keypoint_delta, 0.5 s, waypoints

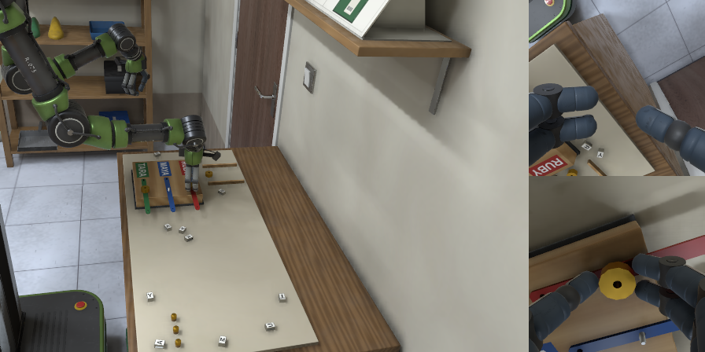R -148 880 1405, 0 100 -1, 2 -1 -100, 27, tips 0 -23 145, 12 20 146, -12 21 146. L -403 740 1786, 3 100 -1, 38 -1 92, 26, tips 0 22 129, 12 -21 131, -12 -21 131. Base. Camera 957, 5 51 86, 100 -10 0

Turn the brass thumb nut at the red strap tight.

R499500500452499472548499532t500498501i500504501m500503500 L500500500501500504498500496t500501500i500500500m500500500 B500500500
